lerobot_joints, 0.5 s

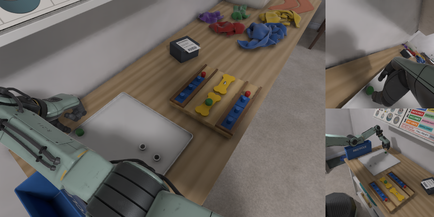R joints -16 61 40 -36 -92 75, 841 103 78, 0 0 -100, 47 -88 0, 21, tips 20 28 149, 20 84 150, 9 52 89, -13 48 79. Torso joints 514. Base. Camera 362 101 573, 47 -42 -78, -69 -72 -3
{"j1.pos": -16.4, "j2.pos": 60.7, "j3.pos": 39.8, "j4.pos": -36.1, "j5.pos": -91.6, "j6.pos": 74.7, "grip.pos": 18, "thumb_x.pos": 19.9, "thumb_y.pos": 27.8, "thumb_z.pos": 148.6, "index_x.pos": 20.3, "index_y.pos": 83.6, "index_z.pos": 149.9, "middle_x.pos": 8.5, "middle_y.pos": 52.3, "middle_z.pos": 89.2, "ring_x.pos": -13.4, "ring_y.pos": 48.3, "ring_z.pos": 79.0, "t1.pos": 514.1, "forward.pos": 0.0, "left.pos": 0.0, "turn_left.pos": 0.0}

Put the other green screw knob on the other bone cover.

{"j1.pos": -16.4, "j2.pos": 60.5, "j3.pos": 35.4, "j4.pos": -36.1, "j5.pos": -87.8, "j6.pos": 77.4, "grip.pos": 19, "thumb_x.pos": 19.6, "thumb_y.pos": 27.0, "thumb_z.pos": 148.7, "index_x.pos": 20.1, "index_y.pos": 84.8, "index_z.pos": 149.9, "middle_x.pos": 8.6, "middle_y.pos": 52.3, "middle_z.pos": 89.5, "ring_x.pos": -13.4, "ring_y.pos": 48.4, "ring_z.pos": 79.9, "t1.pos": 514.1, "forward.pos": 0.2, "left.pos": 0.0, "turn_left.pos": 0.0}
